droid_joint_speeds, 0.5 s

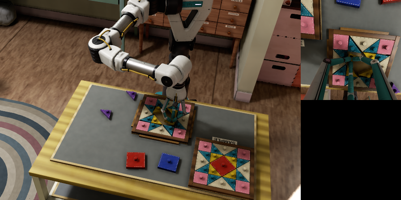R joints 83 42 -75 94 -99 98 5, 549 -147 869, 0 0 -100, -70 -72 0, 4, tips 0 -5 200, 6 8 200, -9 5 200. Torso joints 288. Base. Camera 1578 -434 1992, -71 13 -69, 13 99 5

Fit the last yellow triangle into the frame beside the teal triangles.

[-0.01, -0.01, -0.01, -0.03, -0.01, -0.02, -0.02, 0.93, 0.000, 0.000, 0.000, 0.000, 0.000, 0.000, 0.000, 0.000, 0.000, 0.000, 0.000, 0.000, 0.000]
